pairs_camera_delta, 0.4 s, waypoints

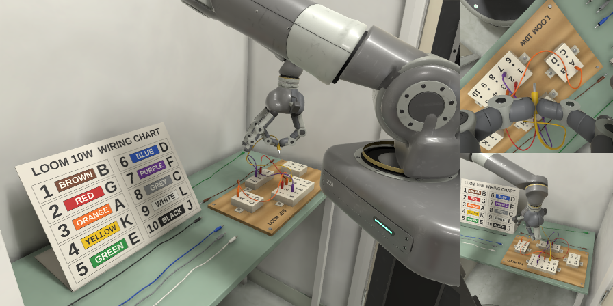R 147 -24 985, -10 94 33, -99 -7 -12, 1, tips 0 -14 158, 30 97 176, 0 10 161, -30 94 176. Base. Camera 562, 1 -92 -38

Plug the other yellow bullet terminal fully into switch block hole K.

position x=+53 y=-59 z=+123 rotation rx=+20.3 ry=-14.1 rz=-1.8 grip=-1 thumb thumb_x=+0 thumb_y=+11 thumb_z=-7 index index_x=+0 index_y=+0 index_z=+0 middle middle_x=+0 middle_y=-17 middle_z=-10 ring ring_x=+0 ring_y=+0 ring_z=+0 | base forward=+0 left=+0 turn_left=+0.0
